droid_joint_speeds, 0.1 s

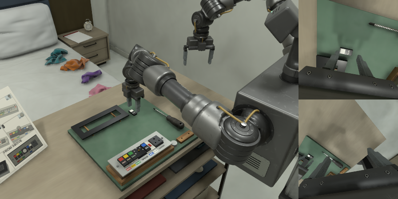R joints 137 19 -130 105 -58 37 -151, 511 -190 251, 0 0 -100, -62 -78 0, 110. L joints 100 -3 -125 50 -68 30 52, 654 100 60, -1 0 -100, -100 7 1, 52. Torso joints 686. Base. Camera -124 779 848, 57 -58 -59, -71 -70 0

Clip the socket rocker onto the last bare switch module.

[-0.01, 0.01, -0.01, -0.01, 0.00, 0.00, -0.02, 0.00, -0.01, -0.03, -0.02, -0.04, 0.00, 0.03, -0.01, 0.53, 0.000, 0.000, 0.000, 0.00]
